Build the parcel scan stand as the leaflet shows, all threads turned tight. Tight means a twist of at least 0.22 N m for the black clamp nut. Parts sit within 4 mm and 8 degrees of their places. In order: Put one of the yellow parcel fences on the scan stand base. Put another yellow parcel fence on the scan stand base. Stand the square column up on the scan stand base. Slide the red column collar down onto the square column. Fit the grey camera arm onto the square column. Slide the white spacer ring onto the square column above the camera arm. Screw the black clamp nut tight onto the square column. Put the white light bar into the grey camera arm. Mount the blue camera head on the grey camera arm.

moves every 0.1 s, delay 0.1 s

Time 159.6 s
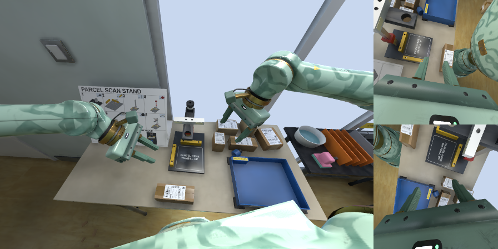C549 R539588319475597495458494590078e619538295 L474595300563577496491502400036e380527268 E488549

R519511501505485487500e496492504
R518513502504485489500
R518517503503484490500
R516522505502482493500
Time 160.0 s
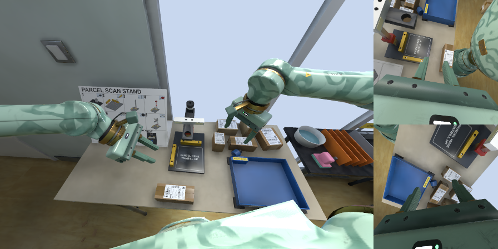C549 R547595320495600498436498577078e618536296 L474595300563577496491502400036e380528268 E488549

R515525506502481496500
R514529506501480499500
R514529505501480500500
R513530506500481500500
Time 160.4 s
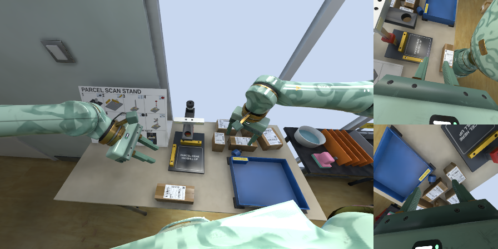C549 R553606323500600500417500556078e619539295 L474595300563577496491502400036e380528268 E488549

R512530507500481499500
R512530506500481499500
R513529506501480500500
R513528506501481500500
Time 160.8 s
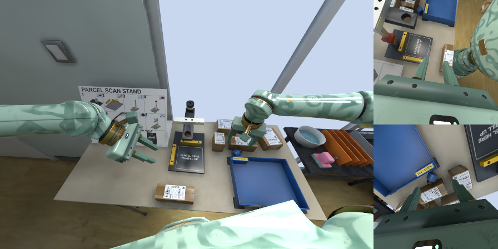C549 R558617325500600499406501534078e620542294 L474595300563577496491502400036e380528268 E488549

R512527505500483500500
R508520504500487500500
R506513503501491500500
R503506501501495500500
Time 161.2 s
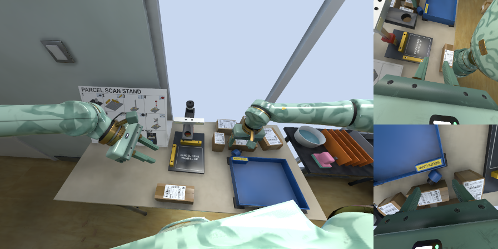C549 R563629328500600500400500509078e620545293 L474595300563577496491502400036e380528268 E488549

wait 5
R500499500
hold
hold
hold
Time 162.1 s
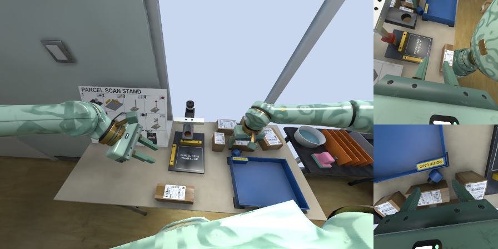C549 R563630328500600500400500506078e620546293 L474595300563577496491502400036e380528268 E488549

R500509499499499500500
R500518498499498500500
R500523498
R500524499500498500500
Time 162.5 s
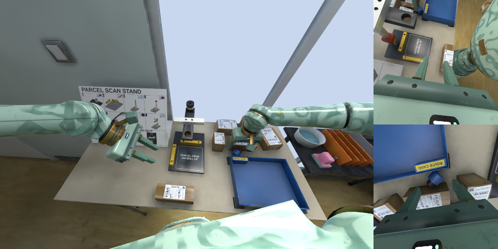C549 R563634328500600499400500505078e619547294 L474595300563577496491502400036e380528268 E488549

R500522499
R500519499
R500515499
R500513499
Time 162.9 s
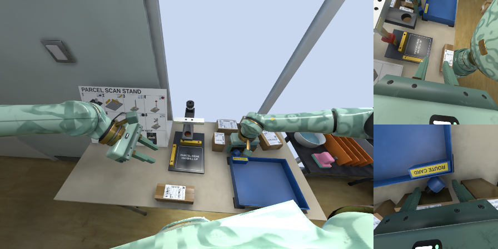C549 R563642328500600499400500503078e617551296 L474595300563577496491502400036e380528268 E488549

R500508500
hold
hold
R500499499500500500460
